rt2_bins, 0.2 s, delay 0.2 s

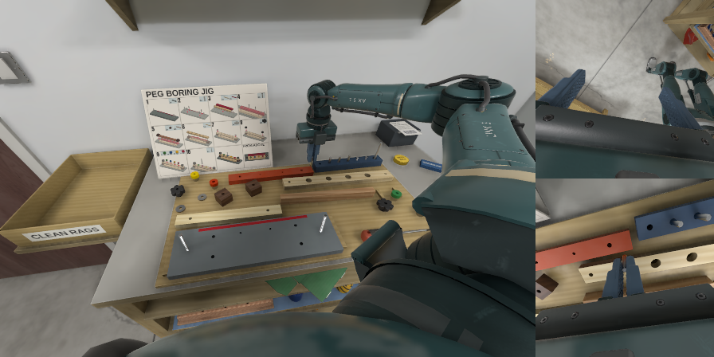R 463 -495 93, -1 -1 -100, -45 -89 1, 7. L 271 514 289, 0 0 -100, 0 -100 0, 110. Base. Head -36 42. Camera 97 -49 500, 60 -44 -67, -59 -81 0

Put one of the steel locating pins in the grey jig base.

0 124 166 129 128 128 128 254 128 128 128 128 128 128 0 128 128 128 128 128
